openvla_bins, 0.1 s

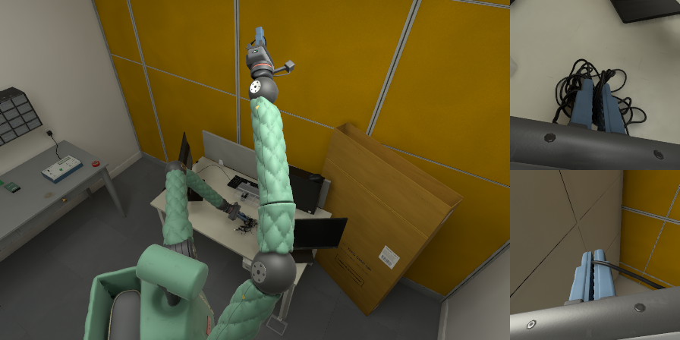R 15 -431 918, -5 -97 25, 36 22 91, 2. L -67 346 2092, 81 52 27, -32 78 -54, 8. Camera 1793, 3 -72 -69

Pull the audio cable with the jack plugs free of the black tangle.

127 126 131 128 128 128 0 125 125 132 129 124 122 14
